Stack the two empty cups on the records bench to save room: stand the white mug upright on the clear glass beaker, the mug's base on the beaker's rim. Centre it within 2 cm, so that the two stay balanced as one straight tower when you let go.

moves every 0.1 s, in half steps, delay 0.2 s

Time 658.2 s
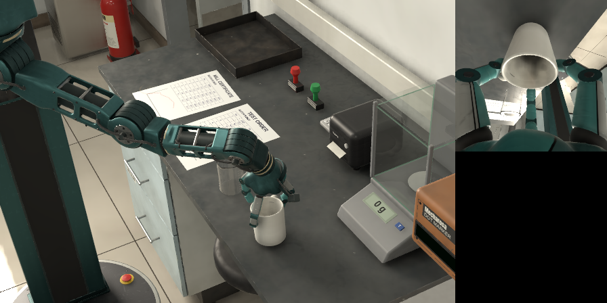C537 R496798592485597519403490476073t500446652i543525652m472516650e427739603

R500498500
hold
hold
R500500500t500507500i491494499
Rt500502500i497498500
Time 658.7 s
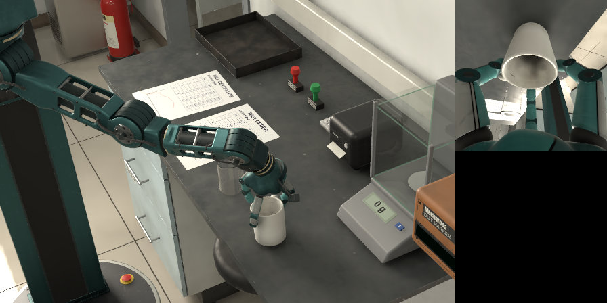C537 R496798592485597519403489476073t500446652i543525652m472516650e427739603

Rt500499500i501500500m499500500
Rt500499500i501501500m498501500
Rt500499500i501501500
Rt500498500i502501500m497502500
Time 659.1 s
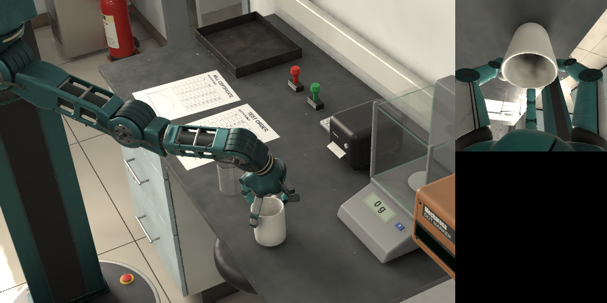C537 R496798592485597519403490476076t500444652i545526652m472516650e427739603

Rt500494500i505503500m492505501
Rt500493500i507504500m484509502
Rt500496500i504502500m482510502
Rt500501500m487508501
